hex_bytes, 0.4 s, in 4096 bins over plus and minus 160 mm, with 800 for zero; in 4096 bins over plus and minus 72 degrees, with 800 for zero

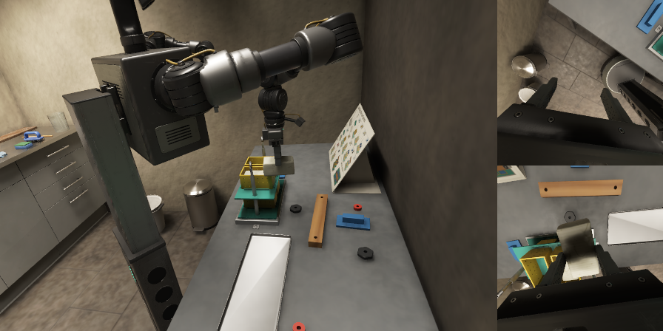R 50 431 908, 0 100 0, -11 0 -99, 56. L -218 369 1476, 0 100 0, 8 0 -100, 82. Base. Camera 1486, -6 44 90, 99 13 0

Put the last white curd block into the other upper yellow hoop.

56E3798027F8804869836800800800800800800406800800800
